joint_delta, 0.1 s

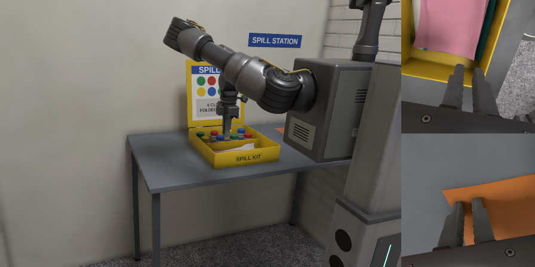R joints 91 27 -113 78 -68 5 49, 593 -269 814, 1 -1 -100, 100 4 1, 12. L joints 116 36 -119 129 -67 8 92, 422 246 946, 0 0 -100, -100 -3 0, 13. Torso joints 704. Base. Camera -639 727 1340, 89 -31 -33, -31 -95 4

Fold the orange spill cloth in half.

R493499516559491476554501 L500501500499500500499500 B500500500
